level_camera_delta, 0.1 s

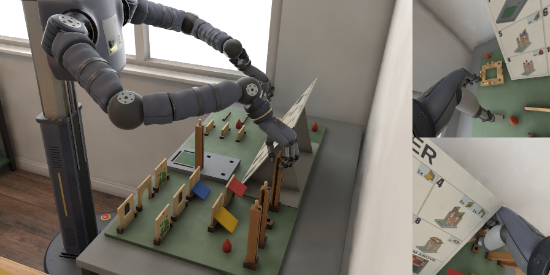R 215 605 979, 0 100 0, 93 0 -38, 17, tips 15 31 124, 21 63 125, 4 62 126, -12 57 122, -28 58 109. L 211 650 1517, 0 100 -1, -100 0 -9, 88, tips 15 5 125, 21 -97 127, 4 -99 125, -12 -100 122, -28 -100 105. Base. Camera 784, 1 48 88, 100 -2 0

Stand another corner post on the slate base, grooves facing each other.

R500482500500500500485t502516495i499490497m500494498r500500500l500500500 L500500500500500500501t500500500i500496498m500499500r500499500l500499500 B500500500
